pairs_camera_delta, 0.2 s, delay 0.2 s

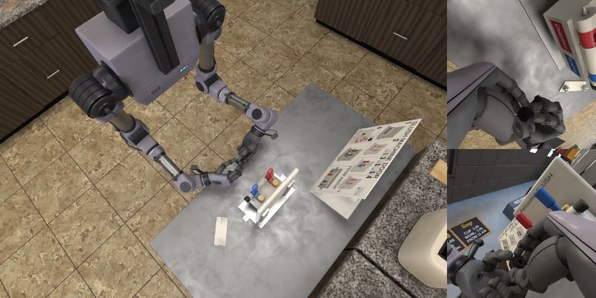R 58 61 1106, 70 -68 22, 66 50 -57, 17, tips 15 30 124, 22 63 125, 5 62 125, -12 43 55, -28 40 51. L 71 51 1111, -70 67 -24, -11 -44 -89, 20, tips 15 -27 124, 22 -63 125, 5 -61 126, -11 -40 66, -27 -38 60. Base. Camera 2010, -7 -42 -91

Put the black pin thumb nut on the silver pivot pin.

R: position x=+0 y=+0 z=+0 grip=-2 thumb thumb_x=+0 thumb_y=+0 thumb_z=+0 index index_x=+0 index_y=+1 index_z=+0 middle middle_x=+0 middle_y=+1 middle_z=+0 ring ring_x=+0 ring_y=+0 ring_z=+0 little little_x=+0 little_y=+0 little_z=+0 | L: position x=+0 y=+0 z=+0 grip=-17 thumb thumb_x=+0 thumb_y=-12 thumb_z=-3 index index_x=-1 index_y=+7 index_z=-2 middle middle_x=+0 middle_y=+4 middle_z=-3 ring ring_x=+0 ring_y=+0 ring_z=-5 little little_x=+0 little_y=+0 little_z=-4 | base forward=+0 left=+0 turn_left=+0.0
